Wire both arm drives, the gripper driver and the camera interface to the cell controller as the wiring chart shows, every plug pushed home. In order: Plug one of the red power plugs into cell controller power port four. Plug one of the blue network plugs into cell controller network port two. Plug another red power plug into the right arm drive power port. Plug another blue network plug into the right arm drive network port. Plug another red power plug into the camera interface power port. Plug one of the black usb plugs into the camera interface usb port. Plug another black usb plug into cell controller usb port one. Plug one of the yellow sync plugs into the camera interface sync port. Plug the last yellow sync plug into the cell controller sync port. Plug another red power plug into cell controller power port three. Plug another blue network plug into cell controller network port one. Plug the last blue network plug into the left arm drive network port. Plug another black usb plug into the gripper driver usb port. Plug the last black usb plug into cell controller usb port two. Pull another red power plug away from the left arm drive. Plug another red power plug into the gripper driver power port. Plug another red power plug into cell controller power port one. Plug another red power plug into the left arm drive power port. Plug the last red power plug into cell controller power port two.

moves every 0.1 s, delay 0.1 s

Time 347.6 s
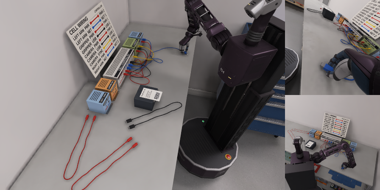C547 R580707557510598484415500448012t513526605i521550606m506551605r492534555l482533550e575611545

Rt500505499i499497499m499499499
Rt501511497i499496498m499498498r500500498l500500499
Rt502516495i499494498m499496498l500500498
Rm500495498r500500497
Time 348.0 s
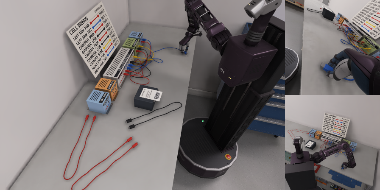C547 R580707557510598484415500448011t512527604i520550606m505551605r492534554l482533549e575611545

Ri499492497m500493497l501500498
R500495498t501513496r500500498l501500498
R500487498r500500498
R500479499
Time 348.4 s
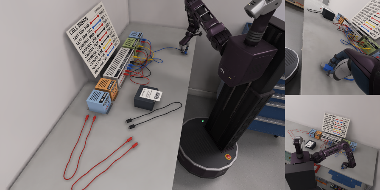C547 R580705557510598484415500448010t512527604i521549605m506551605r492534552l483533546e575610544

R500473499i498493498r500500498l500500498
R500473499
R500477499
R500484499r500501498l500501498
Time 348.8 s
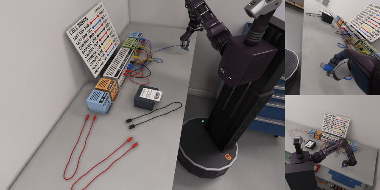C547 R580695557510598484415501448010t512527604i520550606m506551605r492534550l482534545e573603540

hold
hold
hold
Rr500501499 B501501501
B506507509
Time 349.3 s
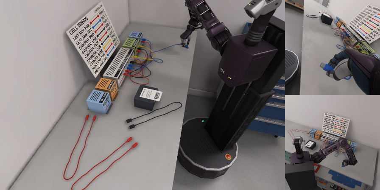C547 R580693557510598484415500448010t512527604i520550606m506551605r492534548l482535543e573602539

B515518523
R498498496500500500500 B525531538
B532539548
B534542551
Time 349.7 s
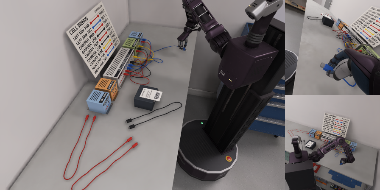C547 R568693542511598484419500441010t512527604i520550606m506551605r492535547l482535543e560602519

B531538547
B524529536
B513515520
B507508511
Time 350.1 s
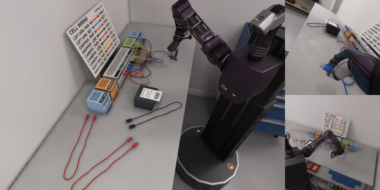C547 R551693514514598486427501432010t512527604i520550606m506551605r492535547l482535543e548603496

B513511517
B525520531
B535529543
B540535550
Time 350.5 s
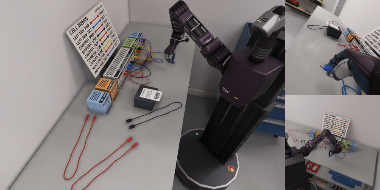C547 R543694502514598486431499427010t512527604i520550606m506551605r492535547l482535543e538602478

B539535549
B534529542
B523519528
hold
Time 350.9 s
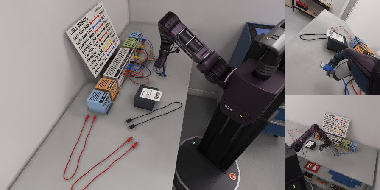C547 R527693468516598489441501419010t512527604i520550606m506551605r492535547l482535543e527602449

hold
hold
hold
hold
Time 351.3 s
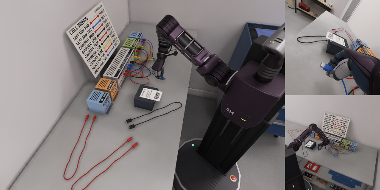C547 R526694468516598488442500419010t512527604i520550606m506551605r492535547l482535543e527602449

hold
hold
hold
R495498499500507500500
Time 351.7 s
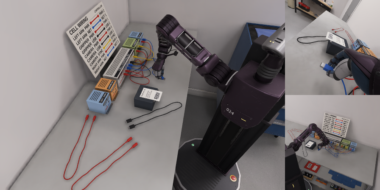C547 R526693467516598489442500419010t512527604i520550606m506551605r492535547l482535543e527602449

R488497498500514500500
R482496498500521500500
R478495498500525500500
R476495498500528500500
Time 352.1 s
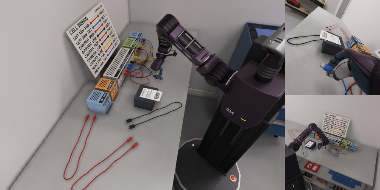C547 R521692467514598486426500432010t512527604i520550606m506551605r492535547l482535543e527600447

R475494497501528501500
R475494497501529501500t503513495r499501499l500501500
R475494497500529500500e496491484
R475495497500529500500e491495480
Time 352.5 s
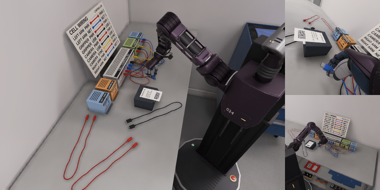C547 R510690466507598482406500466010t513527604i520550606m506550605r492536547l482535543e527596442

R475495497500529500500
R475495497501529501500
R475494497501529501500
R475494497501529500500t501513496i498492497m499494498
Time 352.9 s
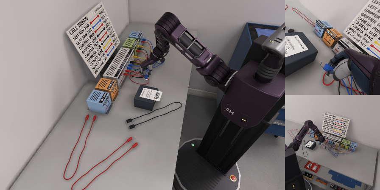C547 R500688465499598481400500505010t513527604i520550606m505550605r491536547l482536543e524593433

R475494497500529500500
R475495496500529500500
R475495493501528500500
R476496487501528500500e494497466
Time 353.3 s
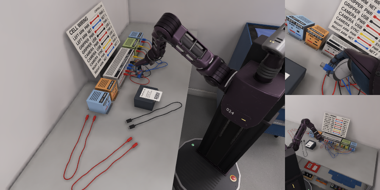C547 R490687464492598482410501544010t513527604i519550605m505550605r491536547l482536543e522591422

R477497479501529501500e493499460
R478499469500529501500e492503450
R479500461500529500500e493508442
R479502455500529500500e497511439
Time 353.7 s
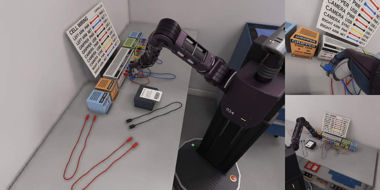C547 R480686454485598487434500575010t513527604i519549605m505550605r491536547l482536543e520591403

R480503451501529500500
R481504450501529500500t500514496
R484505453500528500500
R486506457500529500500
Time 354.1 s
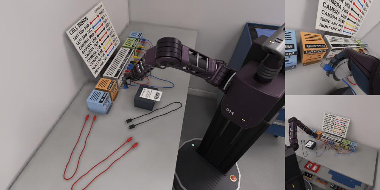C547 R472687435482598495469500595010t512527604i519549605m505550605r491536547l482536543e522597381

R489508460500529499500e500524469
R491509464500528499500
R491511469500526500500
R490514479500521500500
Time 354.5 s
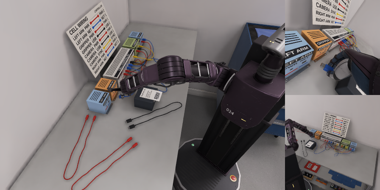C547 R468691420481598502508500600010t511527604i519549605m505551606r491536547l482536543e522607371

R489515488499515500500
R493510495499508500500
R498503499
R502499500500500500500
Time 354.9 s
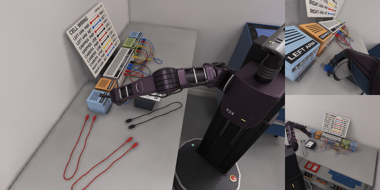C547 R464696415482598505527500596010t511527604i519549605m505551606r491536547l482536543e519614371

hold
R501499500
hold
Rt503513496m500493497
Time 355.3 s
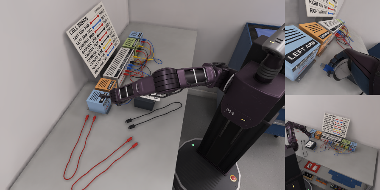C547 R464696415482598505526500596010t511527604i519549605m505551606r491536547l482536543e519614371

hold
hold
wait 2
R502499501
hold
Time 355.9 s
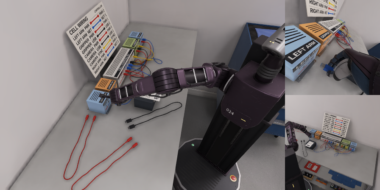C547 R464696415482598505526500597010t511527604i519549605m505551605r491536547l482536543e519614371

hold
hold
hold
R496500502501504500500
R491501504502507499500
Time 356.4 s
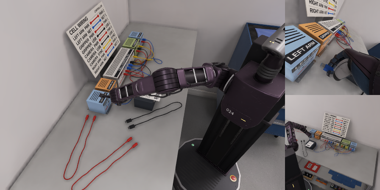C547 R464696416482598505526500596010t511527604i519549605m505550605r491536547l482536543e518614371

R488502505502508499500
R488502505502507499500
R491501504501505500500
R493500504
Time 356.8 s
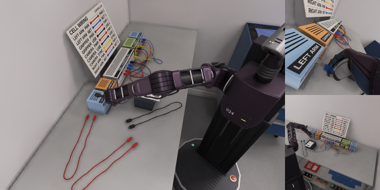C547 R459697418484598509536497593010t511527604i519549605m505550605r491536547l482536543e514621375

R494499502e497509502
R495499502e498511499
R496499501t503513496i500494498m500492496
R497499501
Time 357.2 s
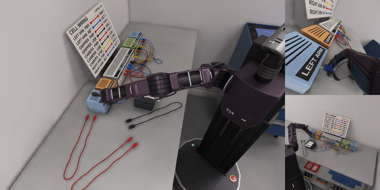C547 R457697419484598510537497593010t511527604i519549605m505550605r491536547l482536543e513624375

R498499501e499506500
R498499500e499507499
hold
hold
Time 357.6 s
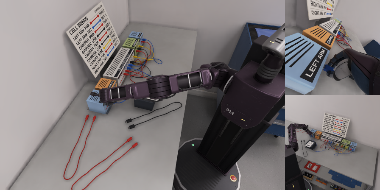C547 R456697419485598510537497593010t511527604i520549605m506550605r491536547l482536543e513626375

hold
Rt505521493i498490497m499489495
Rt506527489i497487495m499486493
R498500500t506527488
R495500501t506527488i497486494m499485492
R494500501t506527488
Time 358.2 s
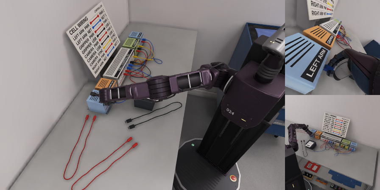C547 R455697419484598510537497593009t512528604i520549606m507550605r491536547l482536543e513627376

R493500501
R492500500
R490500500
R489500500t509527488m495485492
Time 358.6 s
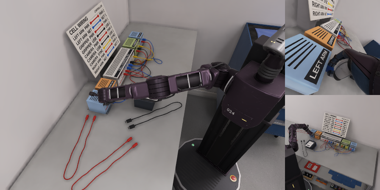C547 R454697419485598510538497593008t509528604i520548605m509550605r491536547l482536543e512628378

R489501500
Rt513527488
Rm503486493
hold
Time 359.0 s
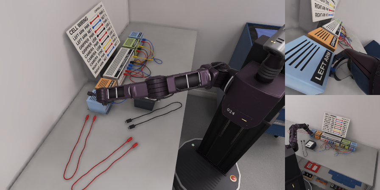C547 R452697420485598510538497593009t507528604i520549605m500550605r491536547l482536543e511630379

R496500499
hold
Rt514528487i497485494m498485492
R497500499
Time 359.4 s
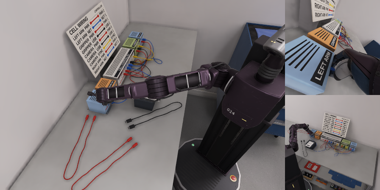C547 R452697420485598510538497593009t508528604i521549605m507550605r491536547l482536543e511630379

R499500499
R502500499500499501500t514528487m495484492
R504499499500498501500
R504499499
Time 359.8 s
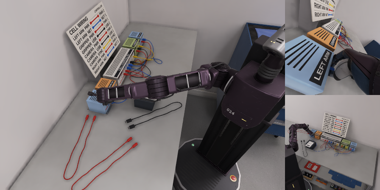C547 R453697420484598509537497593009t511527604i522548606m509549605r491536547l482536543e512628377

hold
R503498500
Rt513529486i494485493m495484491
hold
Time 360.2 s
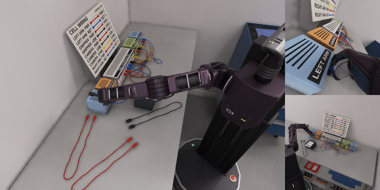C547 R453697420484598509536497593009t512527605i521548606m509549605r491536547l482536543e512627376

Rt510522491i496489495m496487493
Rt503508498i501495499m498496498
R502497500t499499500i503501500m500501500
Rt499498500i503503500m501504500
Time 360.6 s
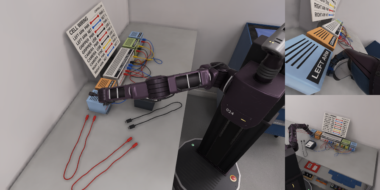C547 R453697420484598509536497593011t512525605i520549606m508549605r491536547l482536543e513627376

R501495500t500496500i502505500m502505500
R503489499t500496500i501509500m499507500r500499504l500498502
R505483498t501497499i499506500m498504500r500499503l500499502
R509480497t500500499r500498506l500499504
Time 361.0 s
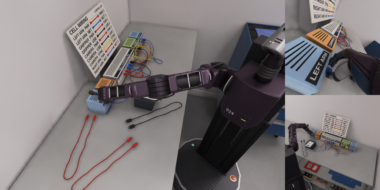C547 R454693419484598509536497593022t512521605i522556606m508556605r491535549l482534544e513624375

R511482497i498500500m497500500r500500503l500499502
R509488498t500501500i499499500r500500503l501498503
Rr500500502l501499503
Rl501500503
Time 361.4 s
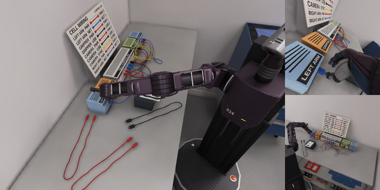C547 R457688419484598509536497593022t512522604i520556606m505556605r491535553l482533548e516619373

Rr500500502l500500502
hold
R505499497500497500500t500496500i500505500m500505500r500500501
R511498492499490499500r500499501
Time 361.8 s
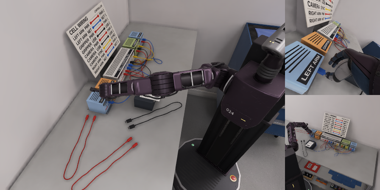C547 R457689418484598509535497594023t512522604i520557606m505557605r491534555l482533550e516619373

R522496484499482499500m500504500
R533495476499476499500
R540496470500472500500e537465470
R542498468500471500500e537465478
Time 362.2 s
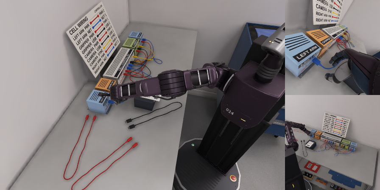C547 R468688410483598503505498600030t512518604i520561606m505561605r491533556l482533550e527608362

R541502469500471500500e534470484
R538507472500471499500e529479486
R530511477499474498500e519489490
R518515486499479496500e505499496
